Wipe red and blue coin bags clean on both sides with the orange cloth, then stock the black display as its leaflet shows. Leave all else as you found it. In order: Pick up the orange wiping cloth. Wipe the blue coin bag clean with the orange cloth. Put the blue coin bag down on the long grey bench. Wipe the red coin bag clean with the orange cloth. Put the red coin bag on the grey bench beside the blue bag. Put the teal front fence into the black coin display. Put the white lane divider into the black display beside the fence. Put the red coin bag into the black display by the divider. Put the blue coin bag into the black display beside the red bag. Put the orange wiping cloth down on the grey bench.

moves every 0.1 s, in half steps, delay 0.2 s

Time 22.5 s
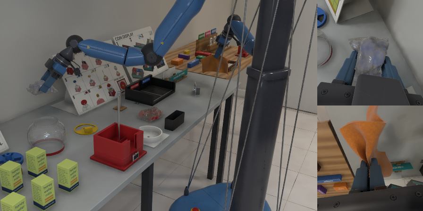C523 R596645779469594515458500409008e640614698 L390640613441576473457499590052e505603629

B507438499
B508436499
B508435500
B507435500
B507437499
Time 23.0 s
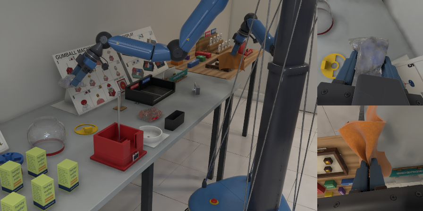C523 R624645799469594515458500409008e667614719 L419640634441576473457499591052e533603650

B507441499
B506446500
L497502499500500500497 B505453500
L497502497500500500496 B504461500
L497502497500500500509 B503470500
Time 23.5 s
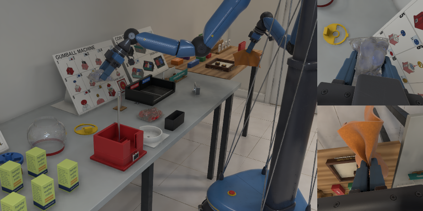C523 R651645819469594515458500409008e693614738 L445639654441576473458499591052e558603669

L497504497502500499497 B503479500
L497504497 B502489499
hold
L496504495500500500496
L497502497500500500497
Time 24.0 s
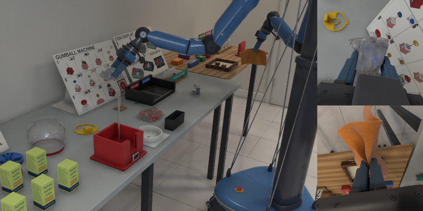C523 R659645825469594515457500409008e701614744 L453639660441576473458499591051e566603675

L500498500500500500497
hold
hold
hold
hold
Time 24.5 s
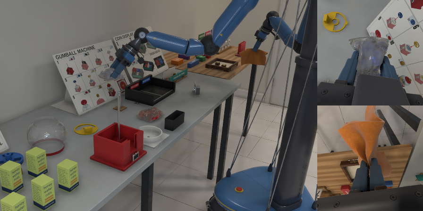C523 R659645824469594515457500410008e701614744 L452639660441576473458499591043e566603675

hold
hold
L502498499
hold
hold
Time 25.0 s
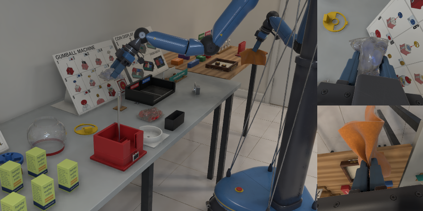C523 R658645824469594515457500409008e701614744 L452640660441576473458499591043e566603675

hold
hold
hold
hold
hold
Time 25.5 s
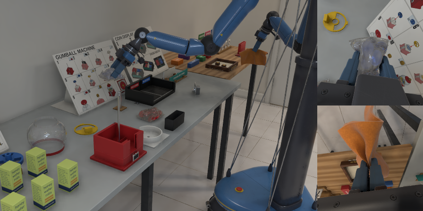C523 R658645824469594515457500409008e701614744 L452640660441576473458499591043e566603675

R490492496493510505500 L510500518510498498500
R476482490487524510500 L519502540523498493500
R459468485476540516500 L532506567540498486500
R443456478466554523500 L546508591553496480500
R435450473459562526500 L558504608558498474500
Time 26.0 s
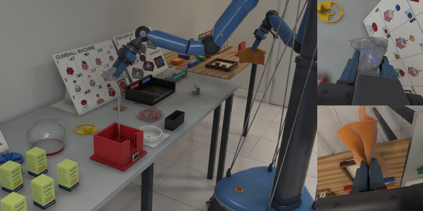C523 R653641822465593511442488419008e700614746 L456641668446583486456486589043e567603675

R431446470454564525500 L566500613559500471500
R430444466449564523500 L573498613558504467500
R429446464446562520500 L578496610555508466500
R429444464443560519500 L579490608553508465500
R431444464440560516500 L582488604550510464500
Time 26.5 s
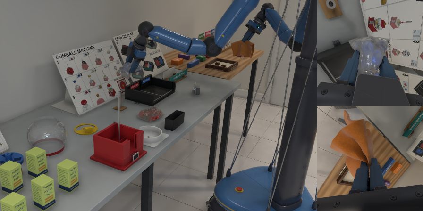C523 R634626814448585498417449478008e696612751 L475641698471590534448456573043e570605676

R432444461438558513500 L587484600549514462500
R435442462437554509500 L590480597547514463500
R436440461433552506500 L591476594547514461500
R436442461431552505500 L594474591544516460500
R438444461432548502500 L596470586543516458500
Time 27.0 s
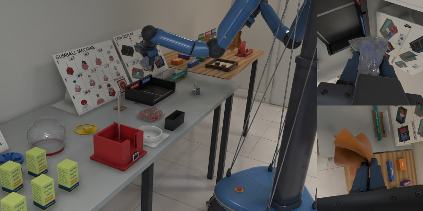C523 R615610803434573482431451553008e689610756 L499636726506569572437447557043e574607678

R446446464437542500500 L597466583543516456500
R461458473452530498500 L599466578542518455500
R475474482467518499500 L600462575539520453500
R490488491482510499500 L603460570538520450500
L601458566534522447500
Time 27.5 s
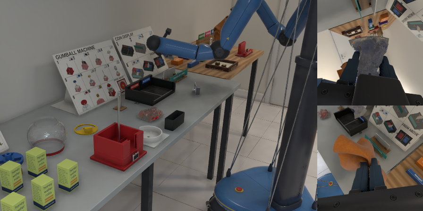C523 R602598795427562471455487588008e684608759 L526627748540528587425455549043e581610681

L601456562532524446500
L602454557531526444500
L603454550528528441500
R500500500498502501500 L602454547523532441500
L597454540520534444500
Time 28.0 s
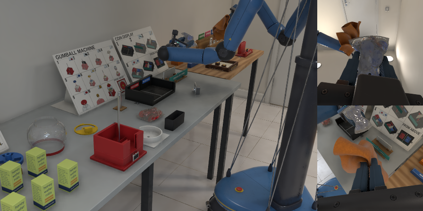C523 R601598795426561471456489589008e684608759 L554615765561476576421482558043e589612687

L587460533517534447500
L564470523512526460500
L538480514507516475500
L519490505504508488500
hold
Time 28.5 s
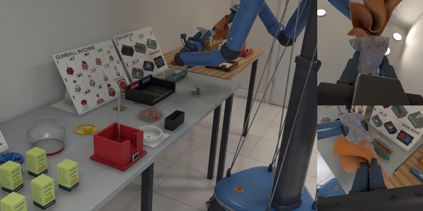C523 R601598795426561471457490590008e684608759 L575606773561441554436504577043e595612691

L500500500
hold
hold
hold
hold
hold
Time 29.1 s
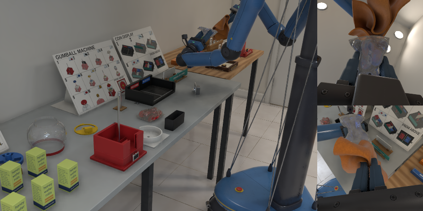C523 R601598795426561471457490590008e684608759 L575606773560440553437504577043e595612692

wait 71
R489506489
R473516477
R456526462
R446530453
R440520455
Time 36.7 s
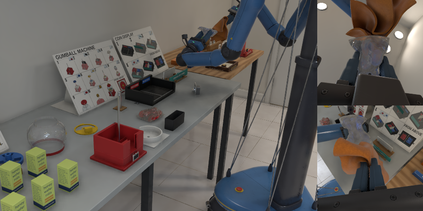C523 R596601790426561471457490590007e683609756 L575606774560440553437504577043e595612692

R440506460500500500500
R441492462
R442480464
R444474458
R450472452
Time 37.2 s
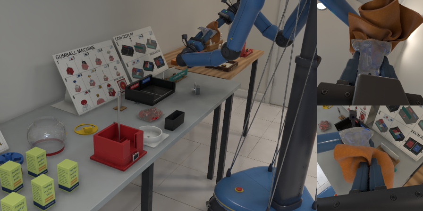C523 R579602779426562472457489590007e676607753 L575606773560440553436504577043e595612692

R460478451
R477486460
R509502485
R541516511
R557526528 L503496503500500500497
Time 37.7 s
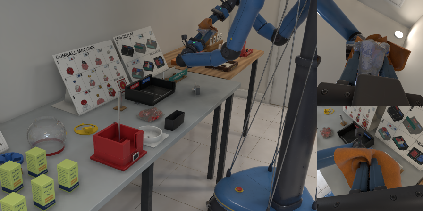C523 R572598770426561472457489589008e672606751 L575606773560440553437505577043e595612692

R559528538 L501496502500500500496
R548526537 L501496502500500500509
R531520528
R501504502
R474486474 L499500498500500500497
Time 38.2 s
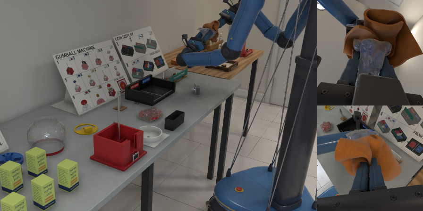C523 R585604779426561471457489589008e680609751 L576606774560440553437504577039e595612692

R456476462 L499500498500500500497
R447474461
R448476468 L502498499500500500497
R455482480 L503498501
R484498504
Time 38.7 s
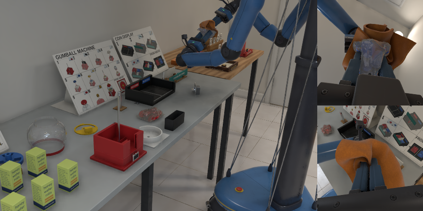C523 R573599771426561472457489589008e673606751 L575606773560440553437505577040e595612692

R517512530
R538522545
R548528547
R550528542
R543524530
